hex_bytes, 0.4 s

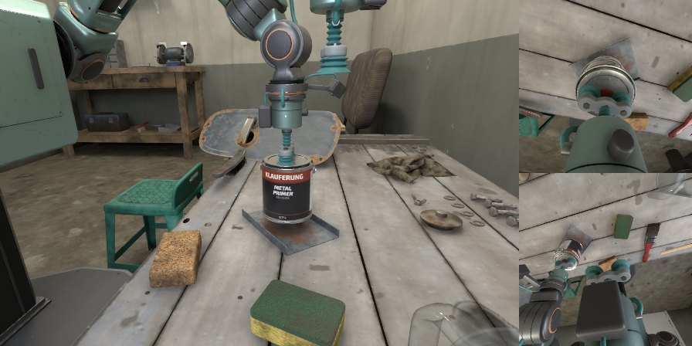R 79 3 345, 0 100 0, -15 0 -99, 40. L 45 153 519, 0 100 1, -15 1 -99, 0. Camera 286, -1 32 95, 100 3 0

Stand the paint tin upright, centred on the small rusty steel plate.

80080080080080080000080B80794780081281BFFF
